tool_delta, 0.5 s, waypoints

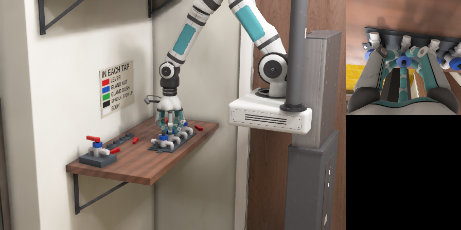R -12 604 2070, 0 100 0, 94 -1 34, 31, tips 0 -21 146, 21 -7 146, 14 20 146, -14 19 146, -21 -7 146. Base. Camera 666, 0 25 97, 100 0 0

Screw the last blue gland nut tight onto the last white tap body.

R501501501500500565486t500511494i482504491m489487492r511487492l516504492 B500500500
